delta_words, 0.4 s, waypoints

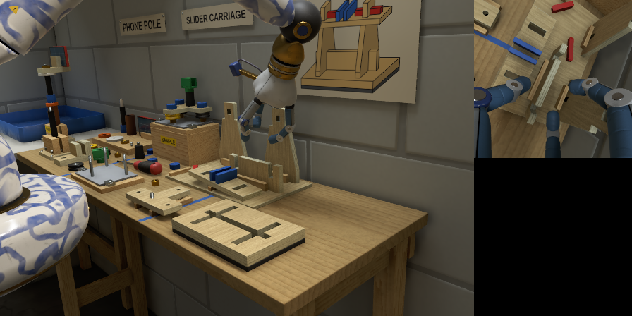R 39 195 899, -29 86 42, 77 -4 64, 50, tips 0 -38 146, 26 15 147, -26 15 147. Base. Camera 331, -1 27 96, 100 5 0

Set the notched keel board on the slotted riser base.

R down 5 tipaway 0 close 18t500509500i498499500m502499500
